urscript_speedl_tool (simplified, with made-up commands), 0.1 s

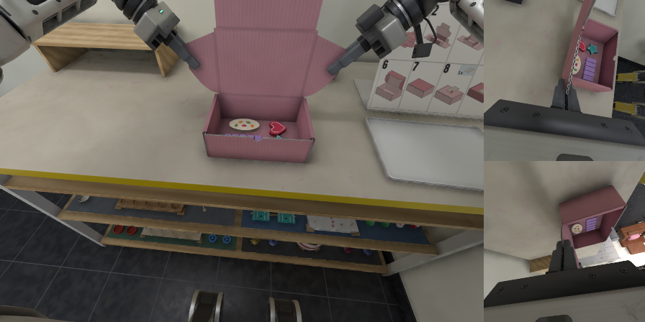R 209 207 452, -64 77 7, -16 -4 -99, 2. L -113 208 480, 64 77 -4, -2 -4 -100, 2. Base. Head 5 50. Camera 367, 0 77 64, 100 0 0

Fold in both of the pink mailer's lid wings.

right: speedl(in_tool([-0.006, 0.025, 0.005, 0.34, 0.09, 0.64]), a=5)
right: rq_move(254)
left: speedl(in_tool([0.000, 0.030, -0.001, 0.29, -0.01, -0.60]), a=5)
left: rq_move(255)
set_base([0.000, 0.000, 0.00])
set_head([0.00, 0.00])
